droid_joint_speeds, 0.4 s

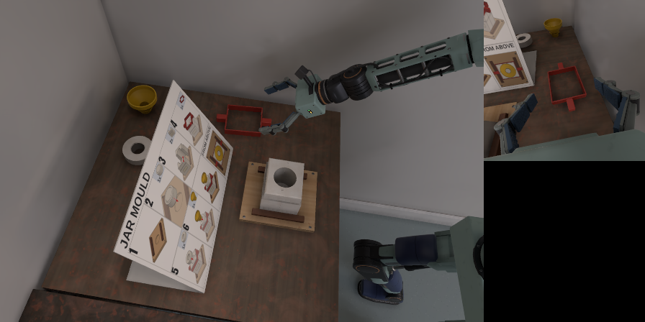R joints 83 60 49 99 -141 -1 -107, 587 -396 81, 77 -7 -64, 1 -99 12, 129. Torso joints 272. Base. Camera 597 272 893, 3 -51 -86, -99 -14 4

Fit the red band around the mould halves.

[-0.31, 0.10, -0.37, -0.45, 0.18, -0.52, 0.07, 0.07, 0.000, 0.000, 0.000, 0.000]
